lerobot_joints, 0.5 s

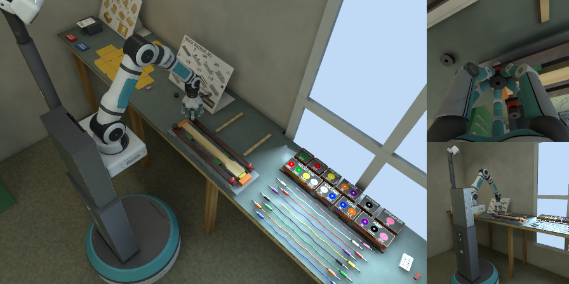R joints -1 31 113 0 36 167, 544 12 88, 0 0 -100, -97 -25 0, 29, tips 0 -23 146, 21 -7 146, 14 19 146, -13 18 146, -21 -7 145. Torso joints 754. Base. Camera -278 -961 1446, 45 43 -78, 73 -69 3
{"j1.pos": -1.3, "j2.pos": 30.7, "j3.pos": 113.2, "j4.pos": 0.1, "j5.pos": 36.1, "j6.pos": 166.8, "grip.pos": 19, "thumb_x.pos": 0.0, "thumb_y.pos": -22.6, "thumb_z.pos": 146.1, "index_x.pos": 20.8, "index_y.pos": -6.7, "index_z.pos": 146.1, "middle_x.pos": 13.6, "middle_y.pos": 18.8, "middle_z.pos": 145.9, "ring_x.pos": -12.9, "ring_y.pos": 18.1, "ring_z.pos": 145.7, "little_x.pos": -20.7, "little_y.pos": -7.0, "little_z.pos": 145.1, "t1.pos": 754.4, "forward.pos": 0.0, "left.pos": 0.0, "turn_left.pos": 0.0}

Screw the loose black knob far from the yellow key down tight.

{"j1.pos": -1.3, "j2.pos": 30.4, "j3.pos": 113.3, "j4.pos": 0.0, "j5.pos": 36.3, "j6.pos": 127.9, "grip.pos": 24, "thumb_x.pos": 0.0, "thumb_y.pos": -28.1, "thumb_z.pos": 146.2, "index_x.pos": 26.8, "index_y.pos": -9.0, "index_z.pos": 146.0, "middle_x.pos": 17.3, "middle_y.pos": 23.2, "middle_z.pos": 145.9, "ring_x.pos": -16.8, "ring_y.pos": 22.8, "ring_z.pos": 145.9, "little_x.pos": -26.9, "little_y.pos": -9.0, "little_z.pos": 145.3, "t1.pos": 754.5, "forward.pos": 0.0, "left.pos": -0.2, "turn_left.pos": 0.0}
